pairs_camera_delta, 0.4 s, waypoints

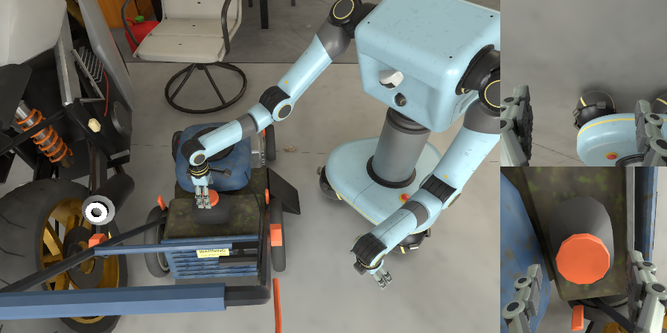R -155 102 1199, 9 64 76, -11 77 -63, 89. L 380 326 1046, 30 47 83, -60 -58 55, 104. Camera 1378, -9 -64 -76

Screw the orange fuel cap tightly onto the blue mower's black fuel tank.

R: position x=+17 y=-61 z=-49 rotation rx=-0.5 ry=-0.9 rz=-1.1 | L: position x=+0 y=+0 z=+1
